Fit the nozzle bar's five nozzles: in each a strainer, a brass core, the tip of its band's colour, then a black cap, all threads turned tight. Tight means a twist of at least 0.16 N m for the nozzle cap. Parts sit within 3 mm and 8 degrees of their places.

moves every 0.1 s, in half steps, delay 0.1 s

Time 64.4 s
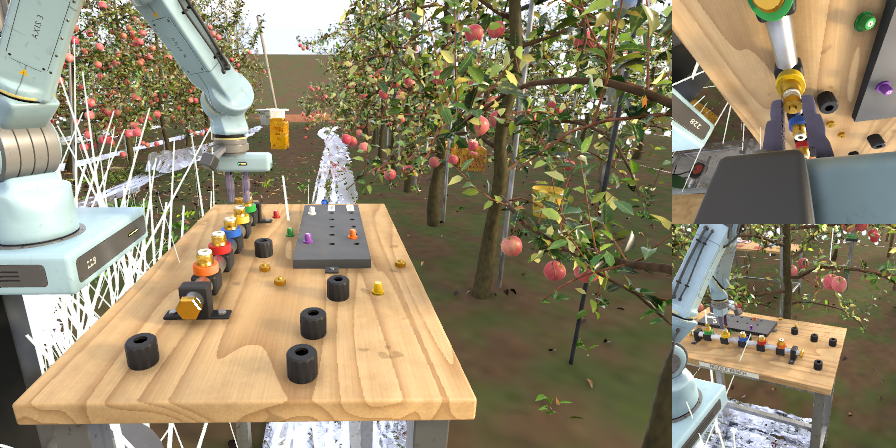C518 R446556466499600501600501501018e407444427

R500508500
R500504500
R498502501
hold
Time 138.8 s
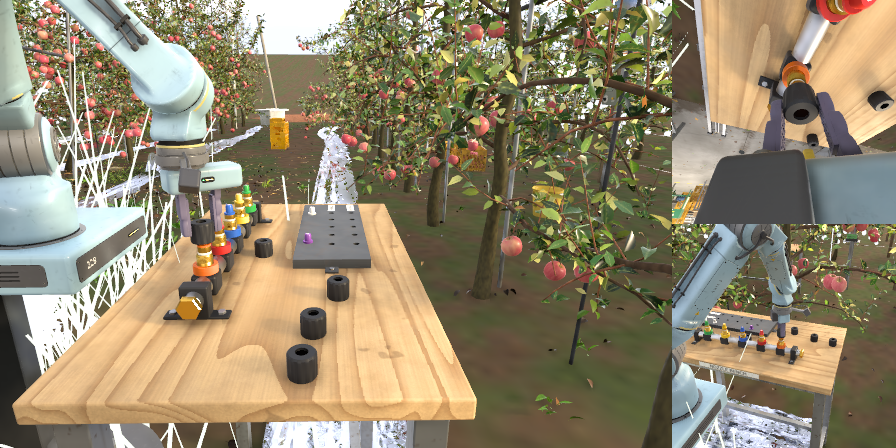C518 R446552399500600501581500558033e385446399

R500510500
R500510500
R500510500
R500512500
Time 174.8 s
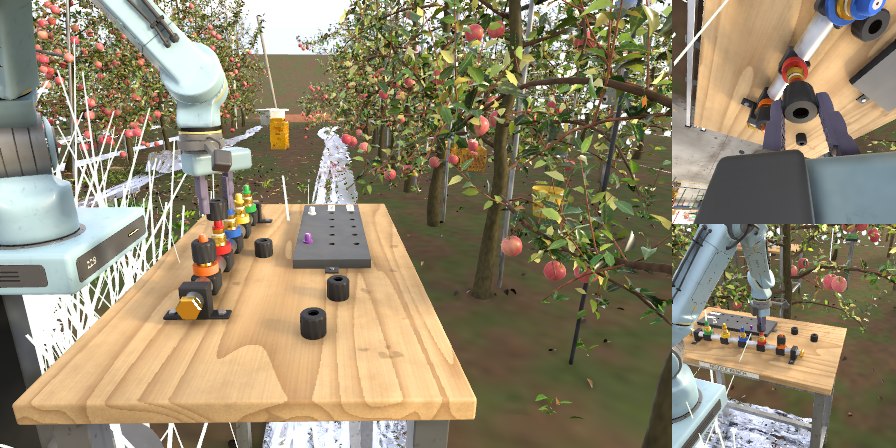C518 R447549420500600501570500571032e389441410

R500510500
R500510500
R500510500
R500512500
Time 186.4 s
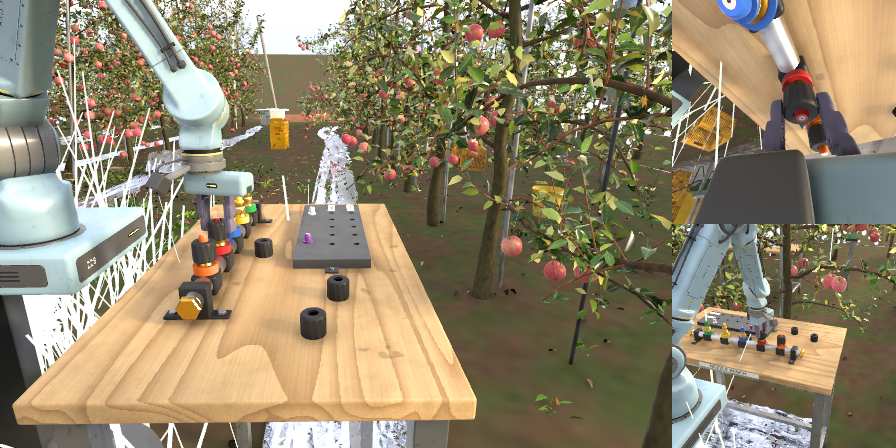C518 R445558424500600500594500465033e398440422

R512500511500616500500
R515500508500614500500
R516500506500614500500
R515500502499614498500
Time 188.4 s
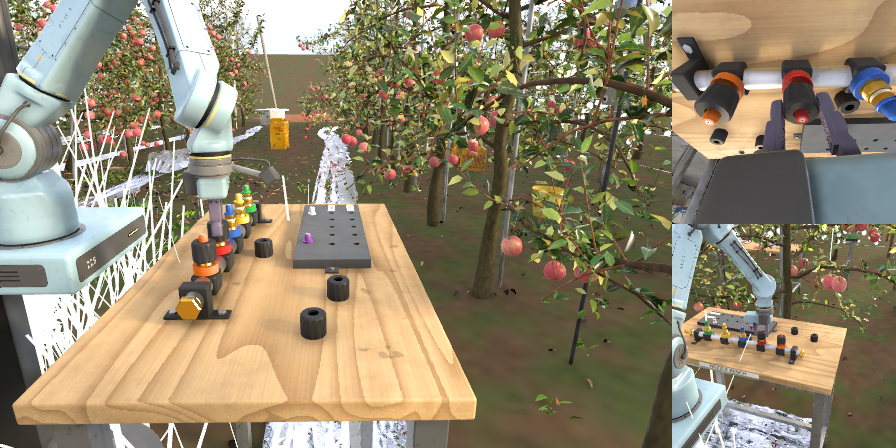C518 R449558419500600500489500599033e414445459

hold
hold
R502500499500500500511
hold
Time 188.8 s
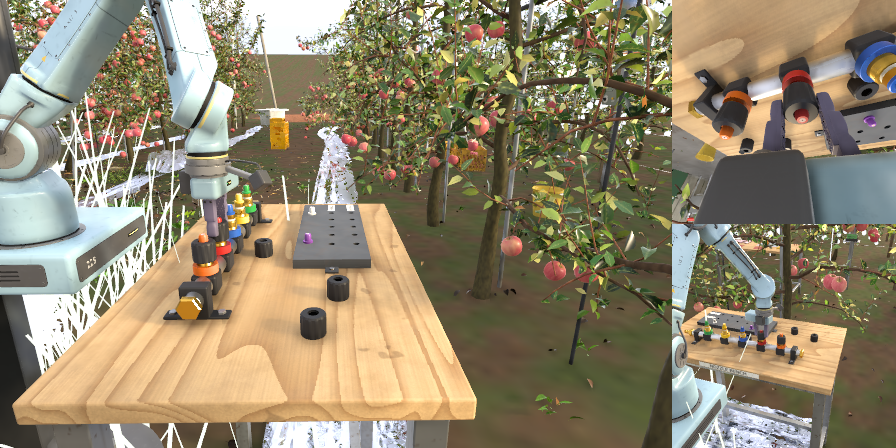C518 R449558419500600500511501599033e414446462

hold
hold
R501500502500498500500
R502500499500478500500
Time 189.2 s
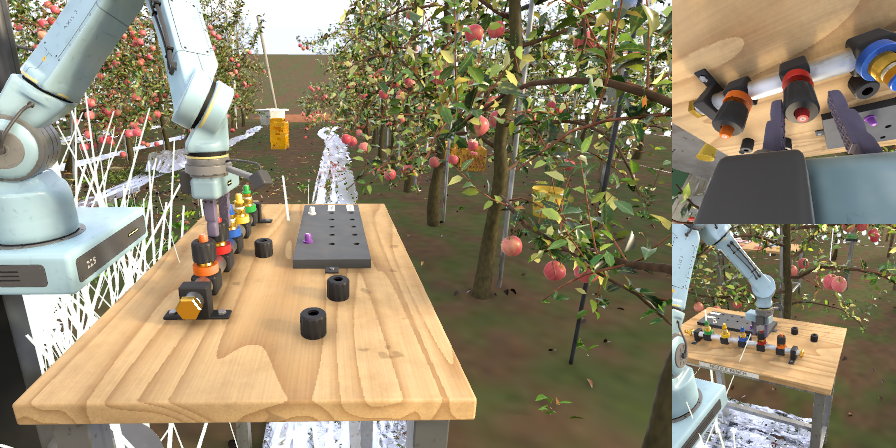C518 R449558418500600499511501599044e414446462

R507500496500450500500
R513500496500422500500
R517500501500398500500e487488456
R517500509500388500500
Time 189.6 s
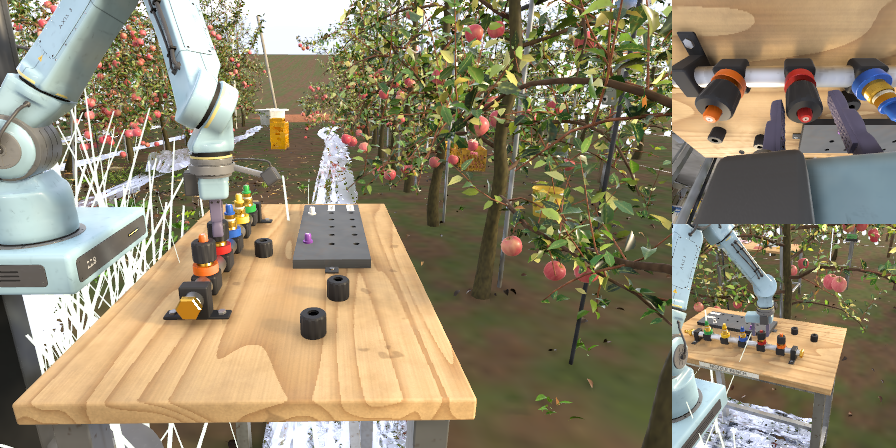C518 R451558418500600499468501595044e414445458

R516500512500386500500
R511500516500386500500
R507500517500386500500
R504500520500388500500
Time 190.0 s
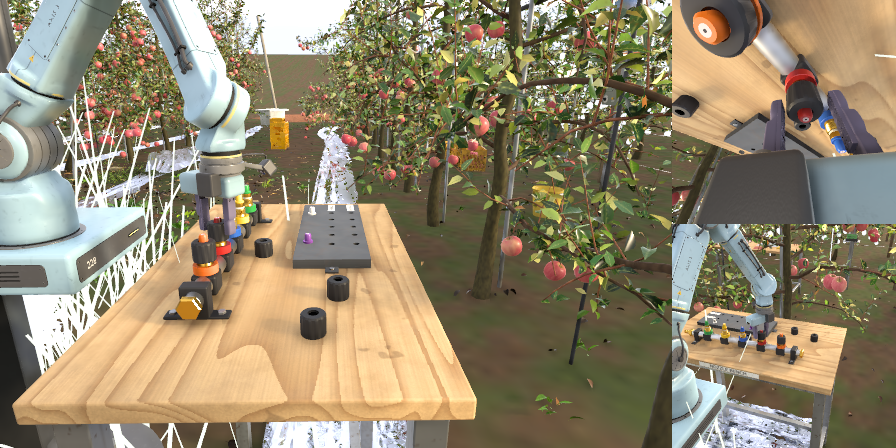C518 R454558421500600500407500538044e411443450

R502500520500386500500
R497500520500386500500
R493500517500388500500
R488500516500388500500
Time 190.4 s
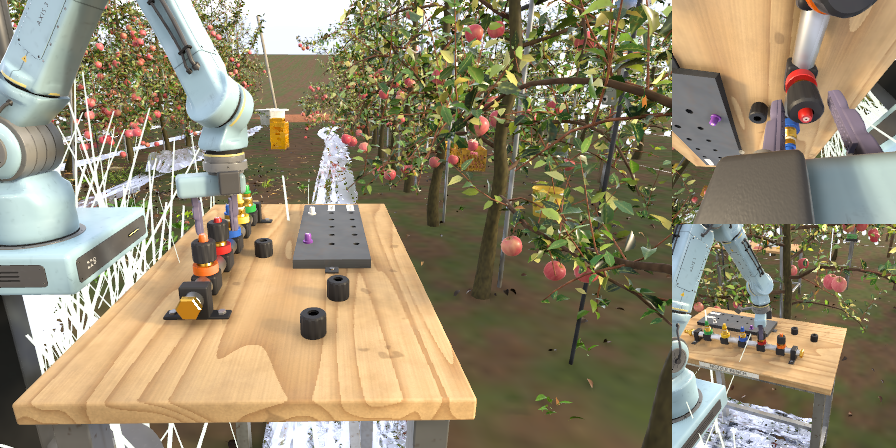C518 R454558425500600500411500455044e408441443

R485498513500386500500
R482500510498386501500
R481500506498386501500
R482500503500386500500
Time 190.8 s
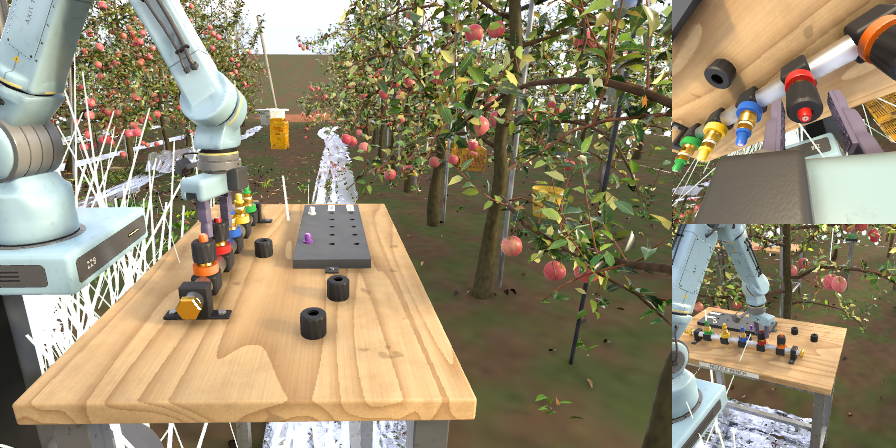C518 R450558428500600500476500403044e404440437

R480500497500386500500
R481500493500386500500
R483500491500386500500e479502452
R485500486500386500500
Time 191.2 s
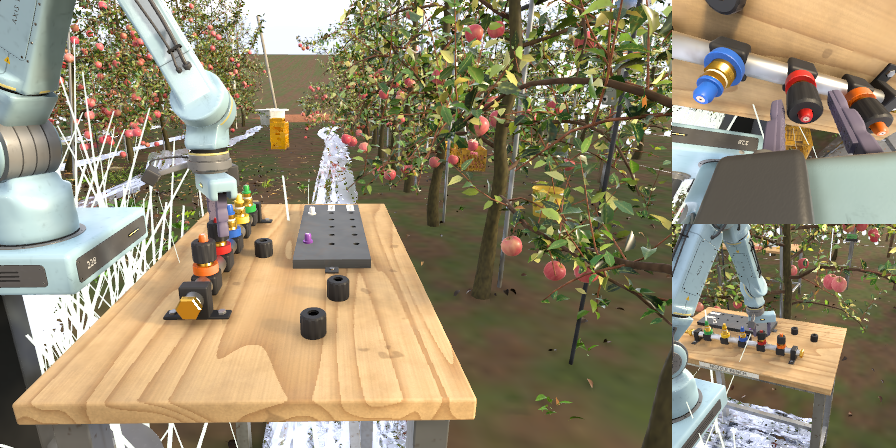C518 R446558427500600500558500418044e400439430

R489500483500386500500
R493500483500388500500
R496500480500388500500
R500500479500388500500
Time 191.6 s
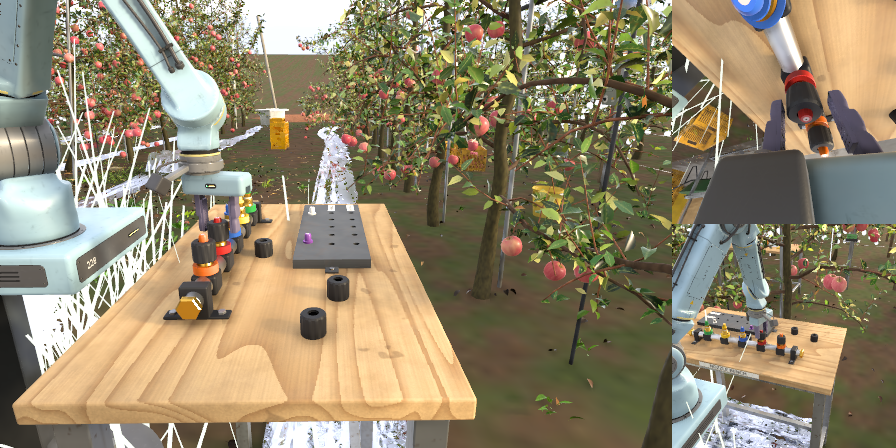C518 R444558424500600500599500490044e396440420

R505500482500390500500
R509500487500402500500
R512500492500422500500
R510502497500450500500
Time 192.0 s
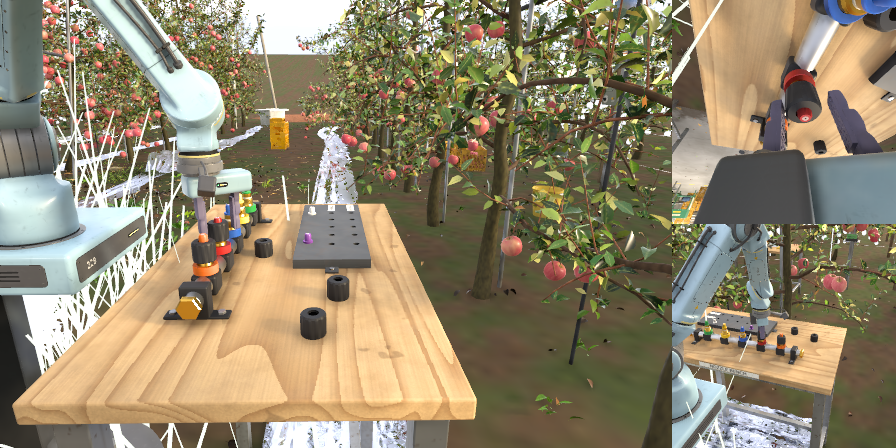C518 R445558420500600501579500562044e394443410

R504500499500478500500
hold
hold
R502500499500500500481
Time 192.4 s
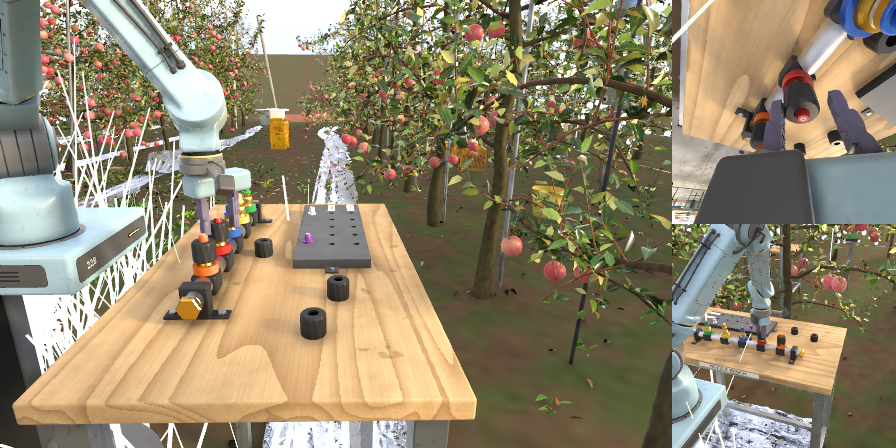C518 R446558420500600501568500574044e394445408

hold
hold
hold
hold
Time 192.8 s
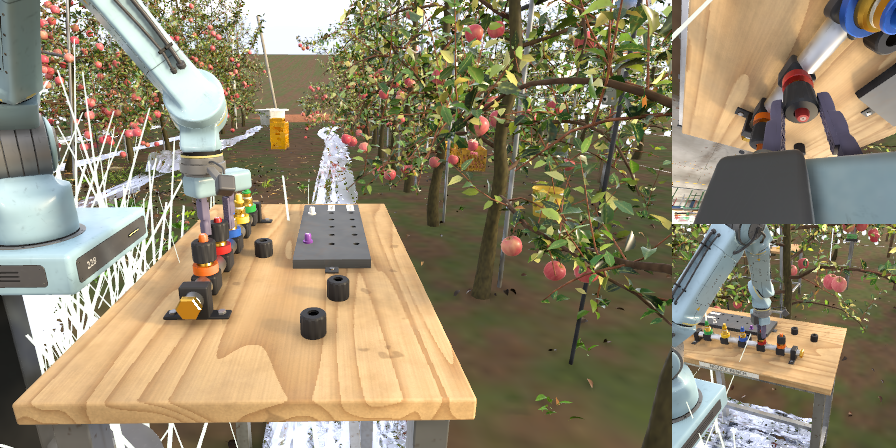C518 R446558420500600501567500574033e394445407

hold
R499500502500508500500
R497500505500534500500
R496500507500560500500
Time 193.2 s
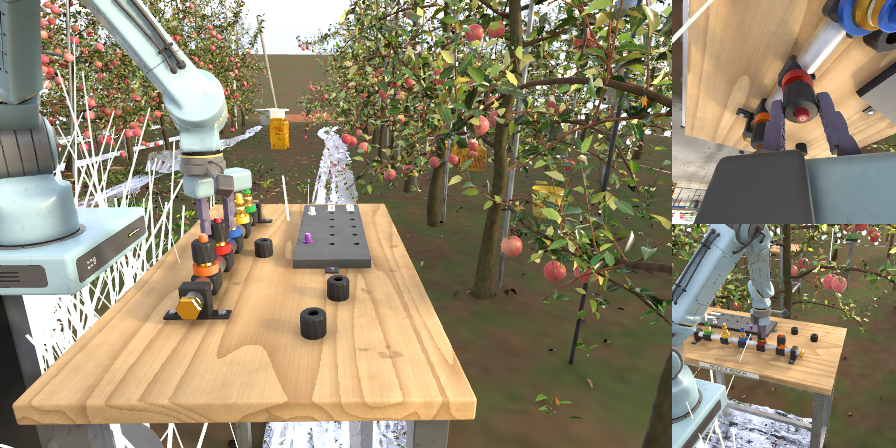C518 R446558420500600501571500570033e394445408

R495502512500586500500
R496502514500602500500
R499502517500610500500
R501502516500614500500
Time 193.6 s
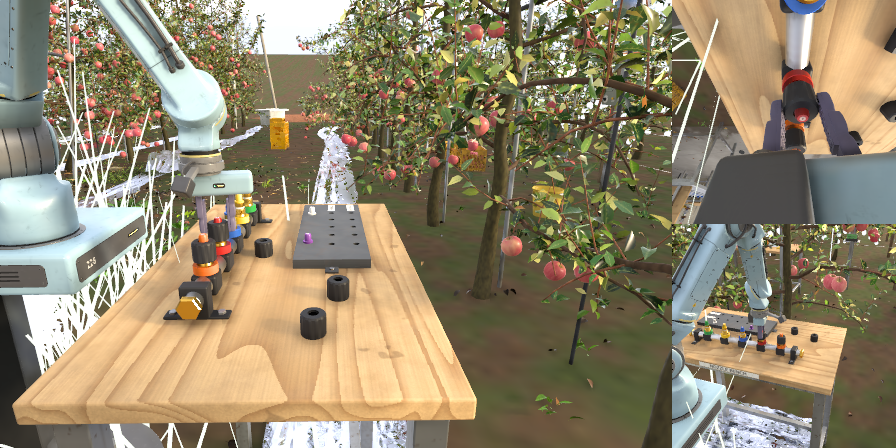C518 R445558422500600500599500511033e396442415

R505502517500614500500
R508502514500616500500
R512502513500614500500
R514502511500614500500
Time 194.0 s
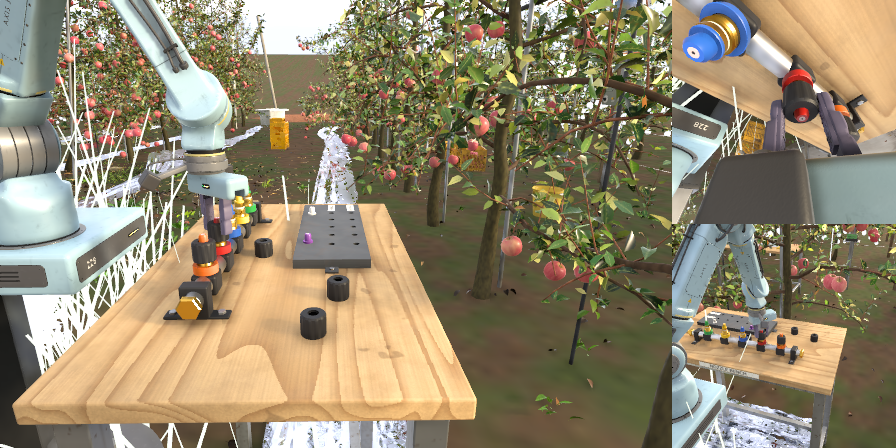C518 R446558426500600500574500432033e399440424

R515502508500616500500
R516502506500616500500
R517502501499614498500
R516502497500614500500
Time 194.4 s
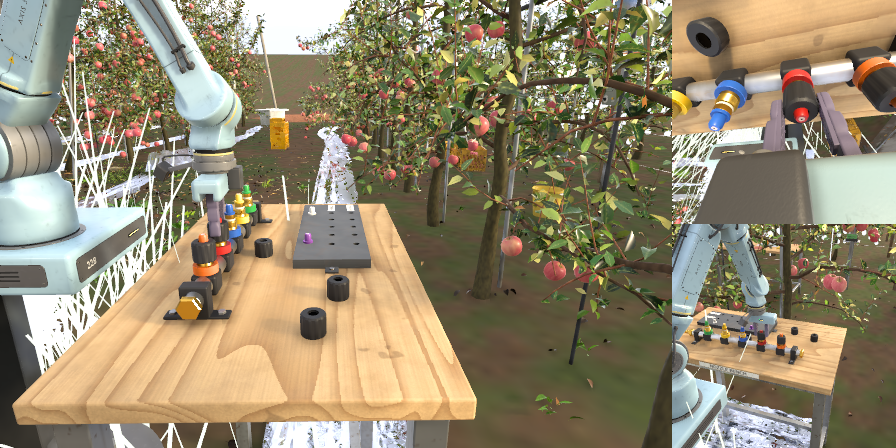C518 R449558427499600500497500400033e402440433

R515502494500614500500
R514502492500614500500
R511502488500614500500
R509502487500614500500
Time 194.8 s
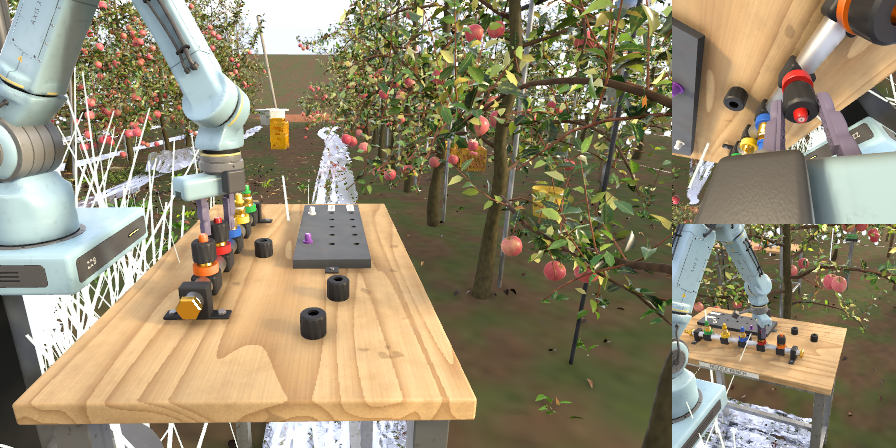C518 R452558425500600500423500437033e406441440

R506502484500614500500
R502502485500614500500
R497502484500614500500e511506524
R495502485500612500500
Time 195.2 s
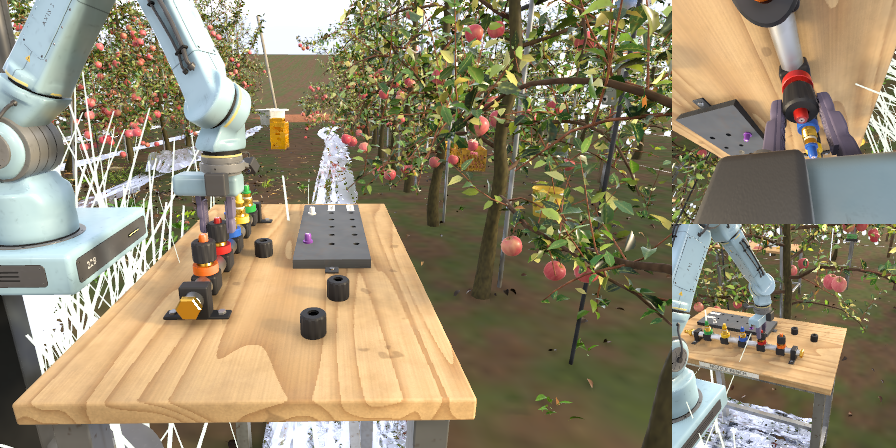C518 R453558422500600500402500517033e409442447

R492502486500614500500
R488502489500614500500
R487502491500616500500
R486502494500612500500
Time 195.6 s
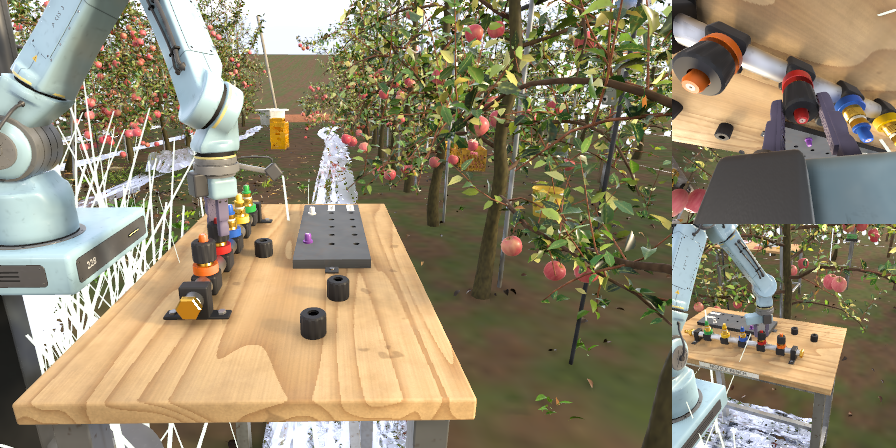C518 R451558419500600500449500586033e412444453

R487500498500592500500
R489500499500570500500
R494500500500540500500
hold
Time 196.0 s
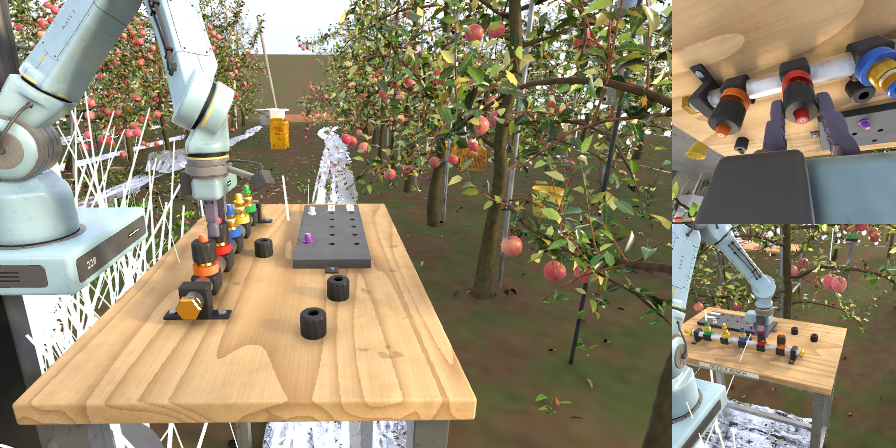C518 R449558418500600500508500600033e414446461

R500500500
hold
R500500500500500500511
hold
hold
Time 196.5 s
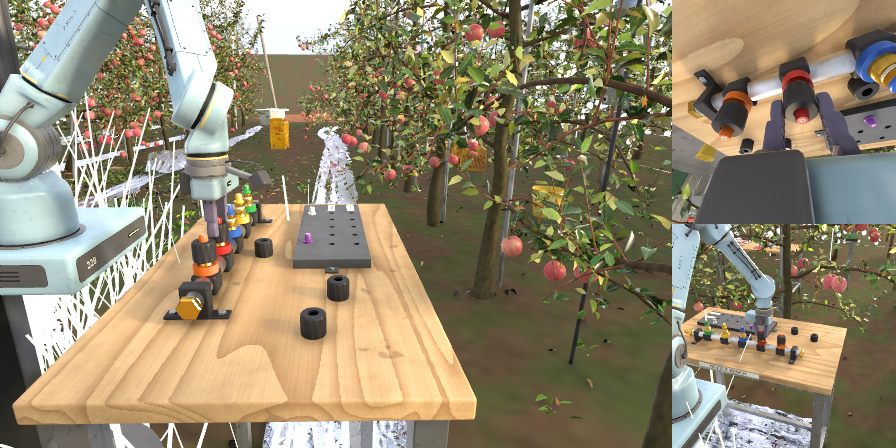C518 R449558418500600500511500599034e414446461

hold
R502500499500494500500
R505500496500470500500
R511500495500442500500
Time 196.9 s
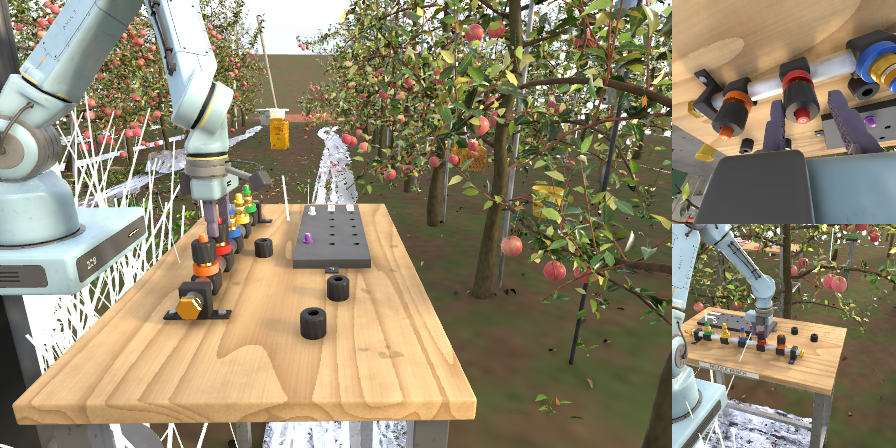C518 R449558418500600499510501600044e414446461

R514500498500416500500
R516500504500398500500
R516500510500392500500
R514500512500392500500
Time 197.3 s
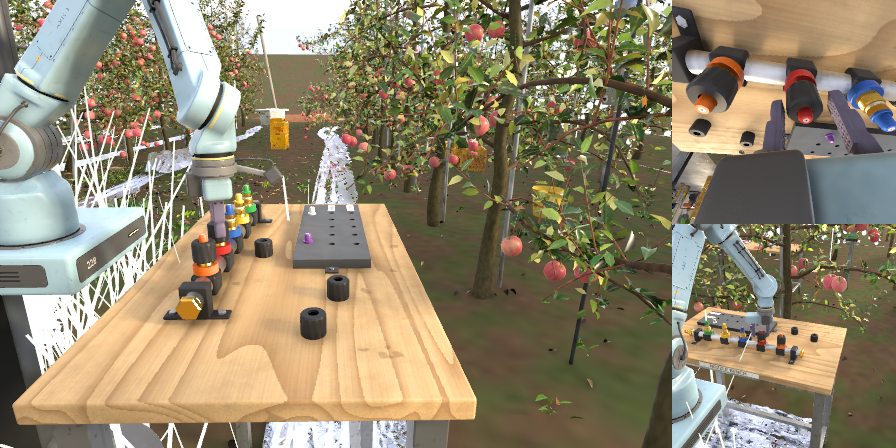C518 R451558418500600500453500588044e413444455

R511500516500390500500e487490464
R507500517500390500500e487492464
R503500518500390500500e486492469
R502500520500390500500e488494472
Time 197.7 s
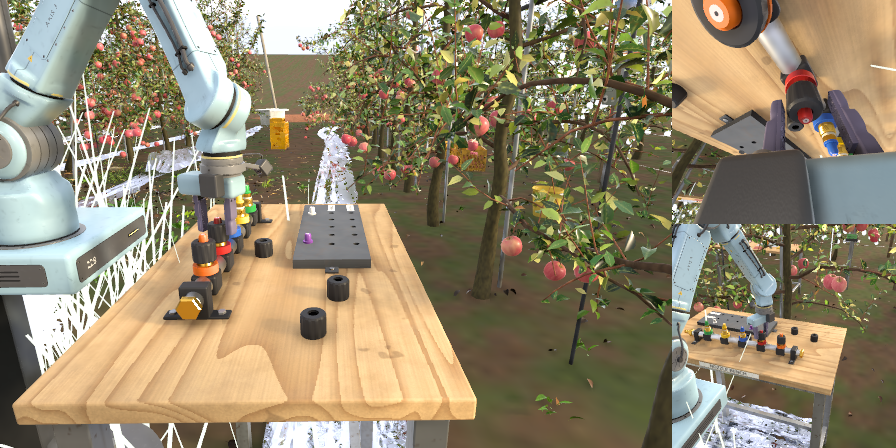C518 R454559421500600500403500526044e410443447

R497500520500390500500e486494473
R493500517500392500500e486494473
R488500516500392500500e486492473
R485500513500392500500e483492472
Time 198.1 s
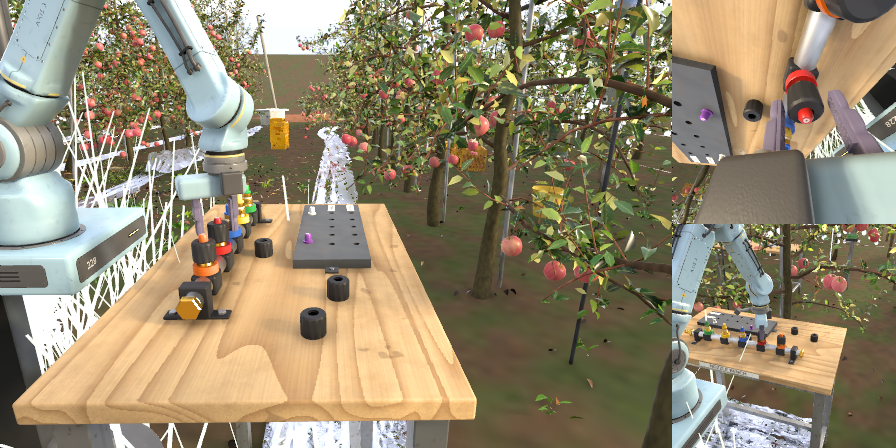C518 R453559425500600500416500446044e407441441

R484500509500390500500e483494470
R481500506500390500500e483496470
R482500503500392500500e482496468
R481500499500390500500e481496466
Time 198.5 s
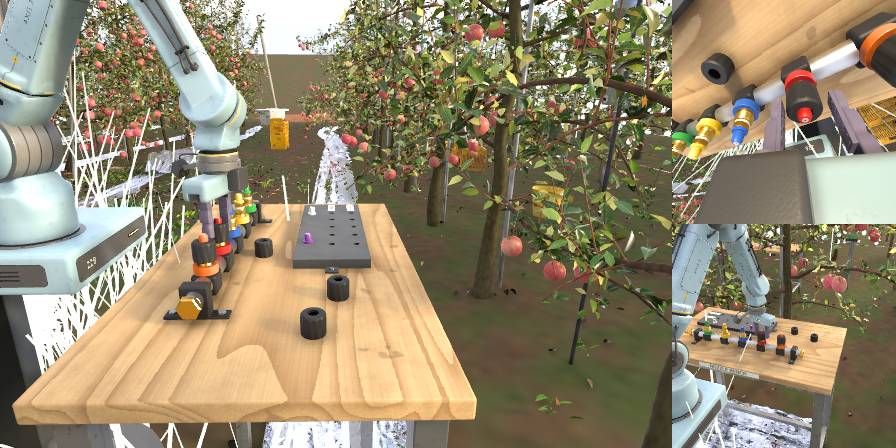C518 R450559428500600500482500402044e404440435

R482500495500390500500e481498464
R483500493500390500500e482500461
R484500488500392500500e482502460
R487500485500390500500
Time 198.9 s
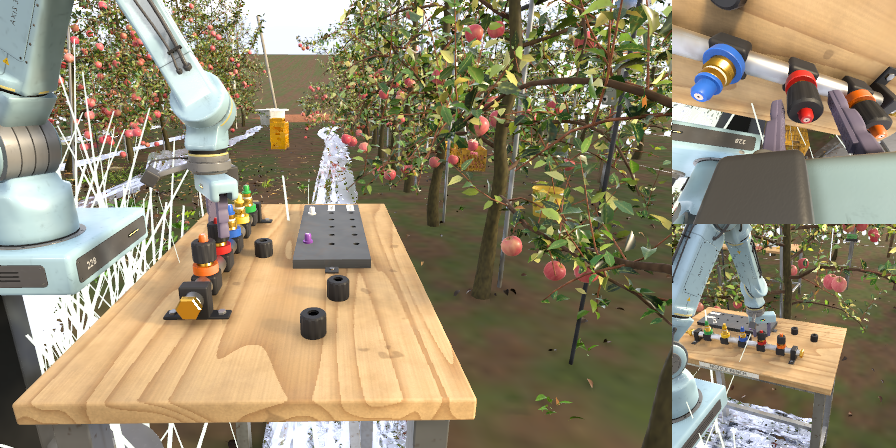C518 R446559427499600500560501420044e400440427

R492500481500390500500
R496500480500390500500
R499500482500392500500
R501500483500394500500
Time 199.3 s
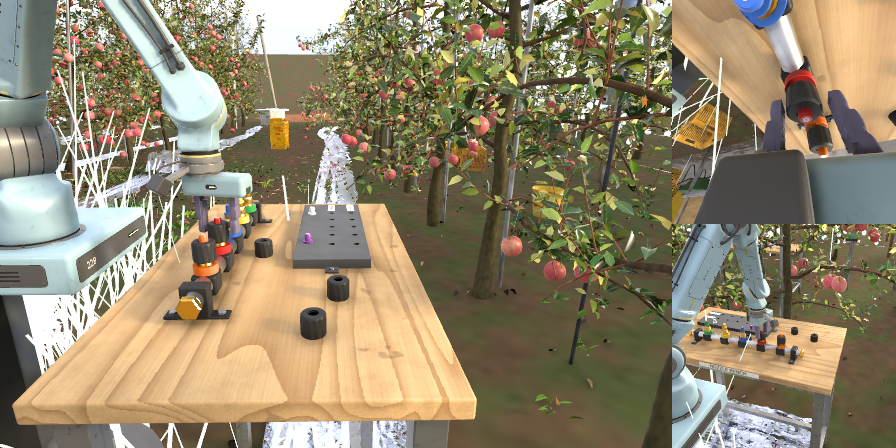C518 R444558423500600500600500491044e396441418

R507502488500410500500
R510500491502430499500
R510500497502462499500
R504500499500486500500
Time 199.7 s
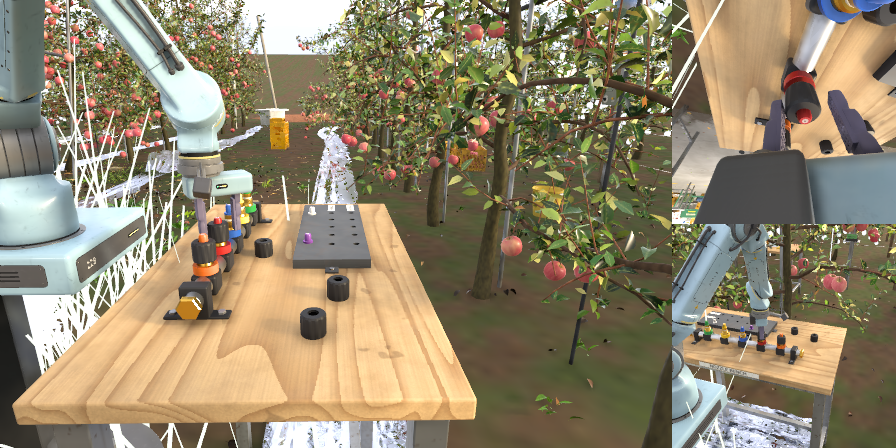C518 R445558421500600501584500555044e395444410

hold
hold
R500500500500502500481
hold
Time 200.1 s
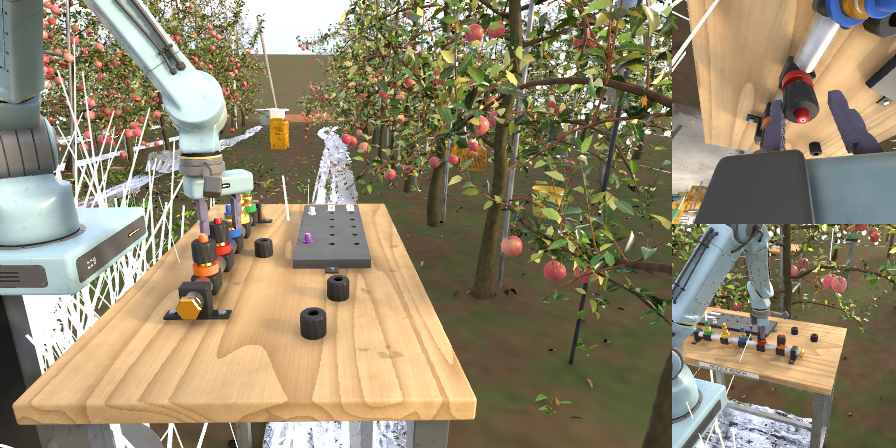C518 R446558420500600501580500560044e395444409

hold
hold
hold
hold
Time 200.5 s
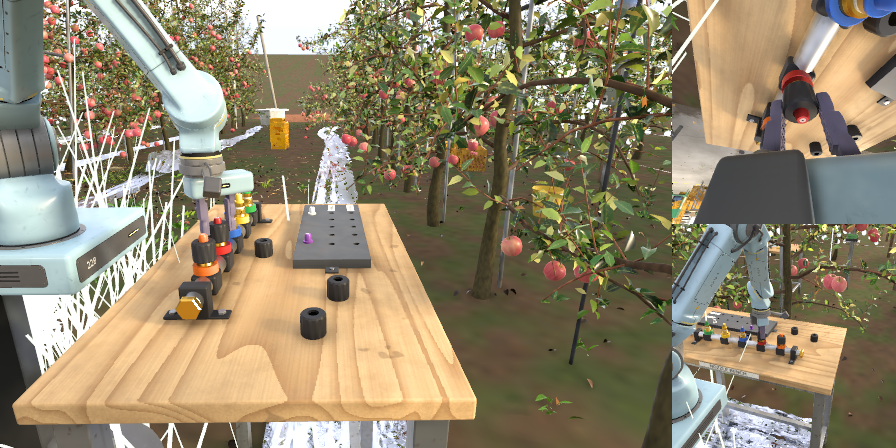C518 R446558421500600501580500560032e395444409

R498500501500504500500
R497500505500528500490
R496500507500558500500
R495500512500584500500
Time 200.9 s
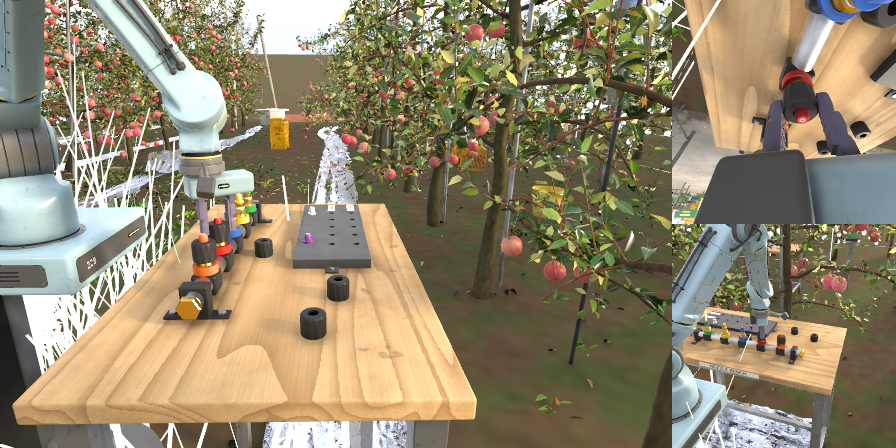C518 R445558421500600500588500547032e395444410

R496500516500602500500
R501500516500612500500
R503500518500616500500
R506500515500616500500
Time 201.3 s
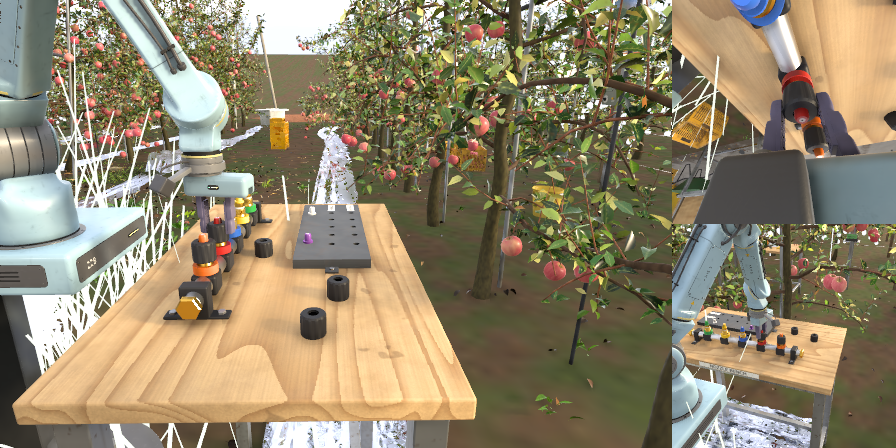C518 R445559424500600500596500473032e397441419

R510500514500616500500
R514500511500616500500
R515500508500616500500
R516500506499616498500
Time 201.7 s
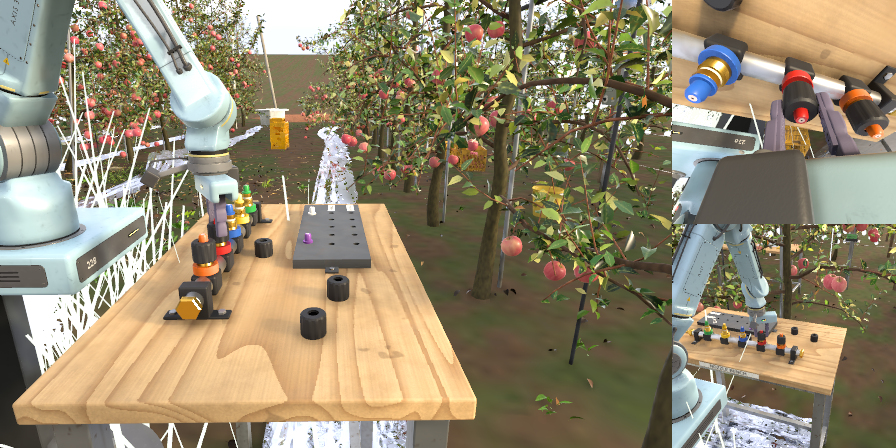C518 R447559427499600500541501409032e401440428

R517500501500616500500
R516500497500616500500
R515500495499616498500
R514500492500616500500
